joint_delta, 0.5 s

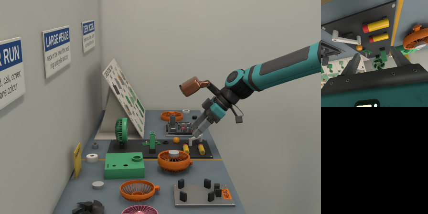R joints 17 -10 124 45 44 -74, 636 -65 84, 58 33 -74, -50 87 -1, 83. Base. Camera 77 1109 509, 50 -83 -26, -86 -52 1

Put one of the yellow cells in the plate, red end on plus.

R496493516514510474500 B500500500
